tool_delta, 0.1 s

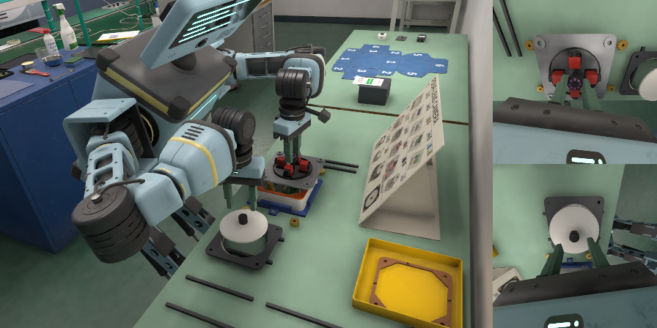R -52 571 707, 0 100 1, -97 0 23, 46. L 85 568 900, -1 100 0, -62 0 -78, 27. Base. Camera 700, -4 55 84, 100 7 0

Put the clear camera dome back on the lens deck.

R502500499500501499500 L501502499500500500474
